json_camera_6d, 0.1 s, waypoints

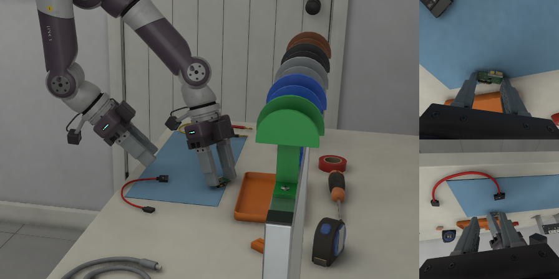R -125 31 1297, 71 67 24, 0 -34 94, 38. L 24 78 1328, 25 96 9, 67 -24 70, 45. Camera 550, 2 -94 -35
{"right": {"position": [-0.125, 0.031, 1.297], "rotation": [-0.709, 0.663, 0.241, -0.002, -0.343, 0.939], "gripper": 0.038}, "left": {"position": [0.024, 0.078, 1.328], "rotation": [-0.698, 0.112, 0.707, 0.672, -0.238, 0.701], "gripper": 0.045}}

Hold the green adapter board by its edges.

{"right": {"position": [-0.125, 0.031, 1.296], "rotation": [-0.708, 0.664, 0.241, -0.002, -0.343, 0.939], "gripper": 0.038}, "left": {"position": [0.020, 0.067, 1.329], "rotation": [-0.615, 0.068, 0.786, 0.760, -0.212, 0.614], "gripper": 0.041}}
